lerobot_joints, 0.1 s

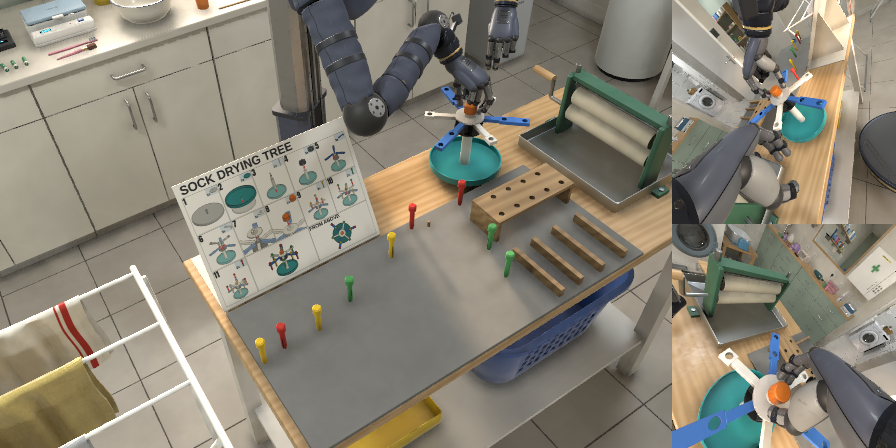R joints 37 29 -74 125 6 -100 82, 406 -61 1061, 0 0 -100, 100 -10 0, 38, tips 16 20 124, 24 72 126, 6 73 125, -10 40 62, -22 40 56. L joints 21 49 -38 115 74 -66 -38, 404 159 1061, 0 0 -100, -20 98 0, 35, tips 15 -22 124, 23 -72 125, 6 -72 125, -10 -40 66, -21 -39 60. Torso joints 936. Base. Camera 685 -1386 1984, -32 63 -71, 91 41 -5
{"right_j1.pos": 36.6, "right_j2.pos": 29.1, "right_j3.pos": -74.4, "right_j4.pos": 124.8, "right_j5.pos": 6.3, "right_j6.pos": -99.8, "right_j7.pos": 81.5, "right_grip.pos": 40, "right_thumb_x.pos": 16.3, "right_thumb_y.pos": 19.6, "right_thumb_z.pos": 124.3, "right_index_x.pos": 23.9, "right_index_y.pos": 72.1, "right_index_z.pos": 125.6, "right_middle_x.pos": 6.0, "right_middle_y.pos": 72.9, "right_middle_z.pos": 125.3, "right_ring_x.pos": -10.4, "right_ring_y.pos": 40.5, "right_ring_z.pos": 62.5, "right_little_x.pos": -21.9, "right_little_y.pos": 39.8, "right_little_z.pos": 56.3, "left_j1.pos": 21.1, "left_j2.pos": 49.4, "left_j3.pos": -38.5, "left_j4.pos": 115.2, "left_j5.pos": 73.6, "left_j6.pos": -66.3, "left_j7.pos": -38.1, "left_grip.pos": 37, "left_thumb_x.pos": 14.8, "left_thumb_y.pos": -21.7, "left_thumb_z.pos": 124.2, "left_index_x.pos": 23.4, "left_index_y.pos": -71.6, "left_index_z.pos": 125.4, "left_middle_x.pos": 5.8, "left_middle_y.pos": -72.0, "left_middle_z.pos": 125.3, "left_ring_x.pos": -9.8, "left_ring_y.pos": -40.0, "left_ring_z.pos": 65.8, "left_little_x.pos": -21.1, "left_little_y.pos": -38.8, "left_little_z.pos": 59.7, "t1.pos": 936.1, "forward.pos": 0.0, "left.pos": 0.0, "turn_left.pos": 0.0}

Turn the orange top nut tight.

{"right_j1.pos": 36.7, "right_j2.pos": 29.0, "right_j3.pos": -74.6, "right_j4.pos": 124.6, "right_j5.pos": 6.5, "right_j6.pos": -99.6, "right_j7.pos": 81.3, "right_grip.pos": 46, "right_thumb_x.pos": 13.3, "right_thumb_y.pos": 17.6, "right_thumb_z.pos": 124.3, "right_index_x.pos": 24.0, "right_index_y.pos": 73.6, "right_index_z.pos": 125.7, "right_middle_x.pos": 5.9, "right_middle_y.pos": 72.8, "right_middle_z.pos": 125.5, "right_ring_x.pos": -10.4, "right_ring_y.pos": 40.5, "right_ring_z.pos": 64.1, "right_little_x.pos": -22.0, "right_little_y.pos": 40.1, "right_little_z.pos": 57.7, "left_j1.pos": 21.1, "left_j2.pos": 49.5, "left_j3.pos": -38.4, "left_j4.pos": 115.1, "left_j5.pos": 73.8, "left_j6.pos": -66.3, "left_j7.pos": -38.3, "left_grip.pos": 37, "left_thumb_x.pos": 14.5, "left_thumb_y.pos": -21.4, "left_thumb_z.pos": 124.2, "left_index_x.pos": 23.4, "left_index_y.pos": -71.8, "left_index_z.pos": 125.4, "left_middle_x.pos": 5.8, "left_middle_y.pos": -72.0, "left_middle_z.pos": 125.3, "left_ring_x.pos": -9.8, "left_ring_y.pos": -40.0, "left_ring_z.pos": 65.6, "left_little_x.pos": -20.9, "left_little_y.pos": -38.7, "left_little_z.pos": 59.8, "t1.pos": 936.2, "forward.pos": 0.1, "left.pos": 0.0, "turn_left.pos": 0.0}
